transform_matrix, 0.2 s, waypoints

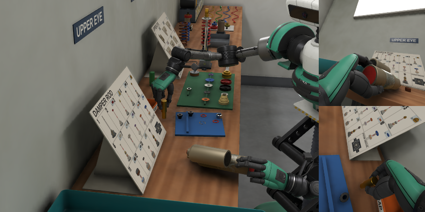R 614 -258 69, 0 0 -100, 94 35 0, 10, tips 15 29 124, 15 62 126, 7 45 62, -10 43 56, -22 42 51. L 525 234 48, 63 -76 -18, -59 -32 -74, 48, tips 22 -10 125, 22 -75 125, 5 -71 126, -10 -43 56, -22 -42 51. Base. Camera 1161 1252 767, -30 -87 -40, -94 33 0
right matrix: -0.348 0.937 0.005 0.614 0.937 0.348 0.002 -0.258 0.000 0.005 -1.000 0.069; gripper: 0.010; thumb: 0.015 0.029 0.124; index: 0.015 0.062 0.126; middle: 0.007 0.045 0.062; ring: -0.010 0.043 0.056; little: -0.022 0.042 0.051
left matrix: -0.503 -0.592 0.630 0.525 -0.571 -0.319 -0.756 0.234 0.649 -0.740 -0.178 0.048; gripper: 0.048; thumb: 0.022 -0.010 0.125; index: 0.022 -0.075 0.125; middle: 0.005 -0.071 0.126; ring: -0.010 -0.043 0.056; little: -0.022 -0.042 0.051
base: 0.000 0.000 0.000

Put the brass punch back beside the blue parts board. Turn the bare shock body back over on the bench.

right matrix: -0.348 0.937 0.006 0.613 0.937 0.348 0.001 -0.258 -0.001 0.006 -1.000 0.070; gripper: 0.000; thumb: 0.017 0.046 0.119; index: 0.018 0.044 0.120; ring: -0.011 0.042 0.056; little: -0.022 0.042 0.052
left matrix: -0.317 -0.719 0.619 0.524 -0.428 -0.475 -0.769 0.234 0.847 -0.508 -0.157 0.043; gripper: 0.033; thumb: 0.019 -0.056 0.111; index: 0.021 -0.052 0.118; middle: 0.006 -0.060 0.122; little: -0.021 -0.041 0.052
